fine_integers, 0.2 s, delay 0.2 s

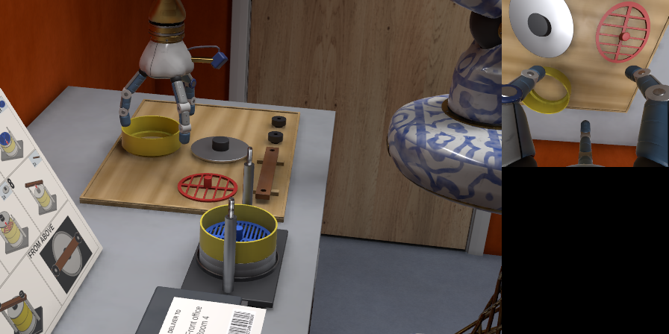R 619 122 901, 0 1 -100, 38 93 0, 126, tips 0 -71 146, 61 35 147, -61 36 147. Base. Camera 309 1409 1459, 11 -89 -44, -99 -14 5
61876,12157,90053,-5991,-30786,-84,12565,0,-7099,14648,6117,3549,14707,-6118,3554,14683,0,0,0

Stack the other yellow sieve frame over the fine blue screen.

66414,4922,88210,-7819,-30421,-7,12622,0,-7107,14647,6154,3564,14698,-6155,3567,14674,-1,1,5
